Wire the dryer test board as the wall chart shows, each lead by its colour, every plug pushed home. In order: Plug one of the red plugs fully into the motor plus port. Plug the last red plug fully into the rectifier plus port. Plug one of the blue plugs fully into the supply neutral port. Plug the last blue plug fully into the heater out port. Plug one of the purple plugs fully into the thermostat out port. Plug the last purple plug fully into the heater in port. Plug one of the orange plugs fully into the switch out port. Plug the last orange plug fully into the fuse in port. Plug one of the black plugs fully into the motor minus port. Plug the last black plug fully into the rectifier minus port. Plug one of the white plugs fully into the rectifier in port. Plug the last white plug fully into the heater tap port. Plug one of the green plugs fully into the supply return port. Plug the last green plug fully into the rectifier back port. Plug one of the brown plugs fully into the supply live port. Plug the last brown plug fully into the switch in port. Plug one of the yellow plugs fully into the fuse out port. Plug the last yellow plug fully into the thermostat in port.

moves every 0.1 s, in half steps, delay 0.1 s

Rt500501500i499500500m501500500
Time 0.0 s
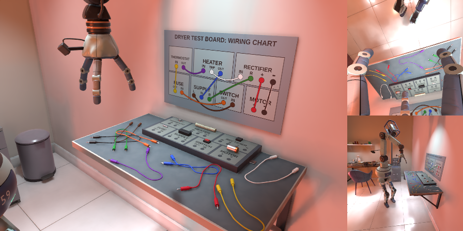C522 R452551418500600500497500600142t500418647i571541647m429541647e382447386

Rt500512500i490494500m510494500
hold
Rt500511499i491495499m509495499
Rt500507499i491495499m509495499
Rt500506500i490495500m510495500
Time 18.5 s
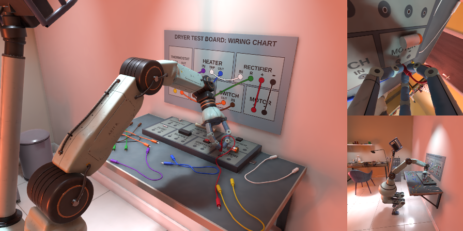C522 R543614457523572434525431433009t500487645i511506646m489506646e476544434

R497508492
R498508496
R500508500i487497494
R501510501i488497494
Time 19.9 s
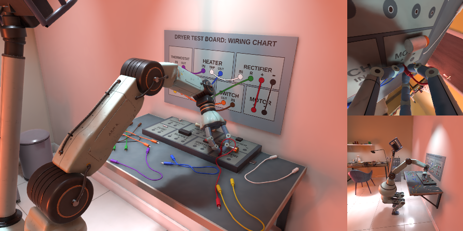C522 R543617457523572435525431432010t500489644i511508646m489508646e477545434

R501498496520494511500
R503494494527490515500t500498500
R501490493532488516500i501501500m498501500
R500488494533488515500t500498501i502501500
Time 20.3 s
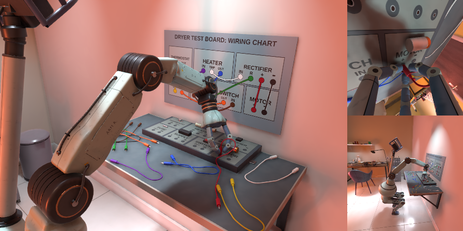C522 R543617456520582446534443425016t500485644i514509646m487509646e475539429

R501488496532490516500t500497502i502500500m498500500
R501488496532490516500t500497502
R503488494532488516500t500498501
R501488493532488516500t500498501
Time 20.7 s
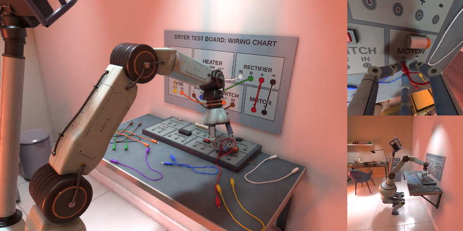C522 R543615456514593466544463418019t500484645i516510647m485509646e472532420

R503488494532490516500
R503488494530490515500
R501490496523492511500
R500494497516494509500
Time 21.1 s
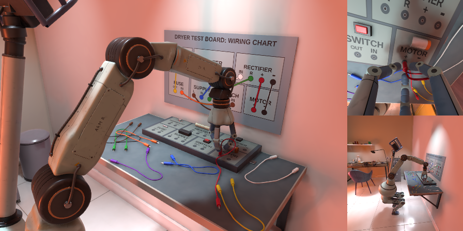C522 R543613455504600493555492417021t500481647i516509647m484509646e471528413

hold
hold
R500500500
hold
Rt500505500i496497500m504498500
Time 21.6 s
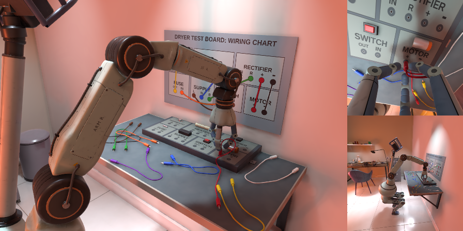C522 R543612455500600500558500418021t500481647i516509647m484509646e472527411

R500498500
R499496501t500505500i496497500
Rt500505500i495498500m504498500
Rt500504500i496498500m504498500
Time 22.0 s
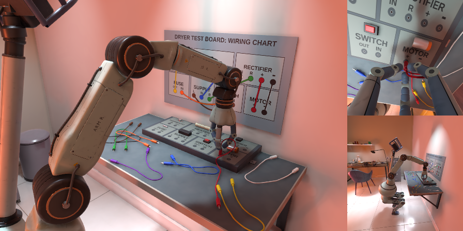C522 R543611455500600500558500418012t500486647i512507647m488507646e472527411

Rt500507496i491495495m509495495
Rt500516491i480488486m520488487
R499506499t500500501i499500500m500500501
R499508499t500498501i500501500m499500500
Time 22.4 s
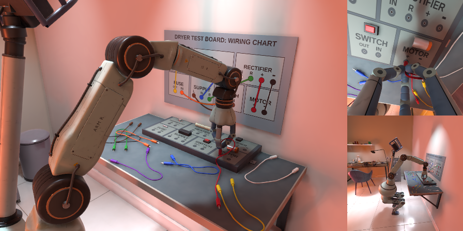C522 R543612455500600500558500418000t500493644i508503645m493504645e472527411

R500514500t500502499i495498497m505497497
R501520501t500505497i492496496m507496496
R500520500t500506497i491496496m509496496
R499524499t500506497i490495496m509495496
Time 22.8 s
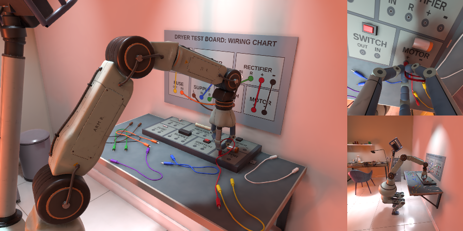C522 R543613455500600500558500418002t500491645i508504645m492504645e472527412

R500520500t500507497i489495495m510495495
R500522500t500504499i494497498m506497498
Rt500503499m505498498
R497520500i495498498
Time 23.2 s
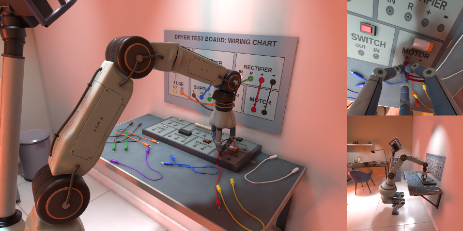C522 R543614455501600500558500418001t500492645i508503645m492504645e472527412

R497508500t500500499i498500499m502500499
R497496500t500494501i504503501m496503501
R499494501t500490501i507505502m492505502
R500494500i508505501m492505501
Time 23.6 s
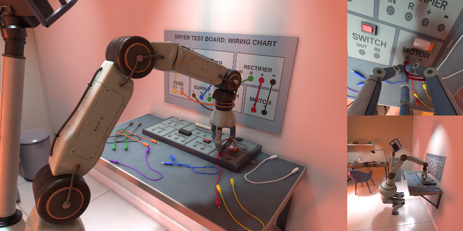C522 R543613455500600500558500418006t500489646i510505645m490505645e472527412

R500494500i506504501m494503501
R500494500i503502500
hold
hold
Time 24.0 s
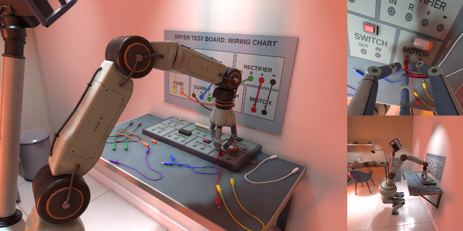C522 R543612455500600500558500418021t500482646i516509646m484509646e472527411

hold
R500496500
R500490500
R500474500
R500458497500496500500
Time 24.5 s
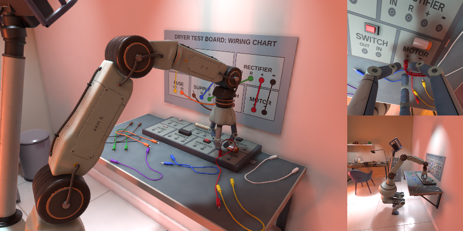C522 R543611455500600500558500418022t500481646i517509646m484509646e471527411

R498440484501482501500
R495430470499462504500
R493450452497440506500
R490480441497426509500
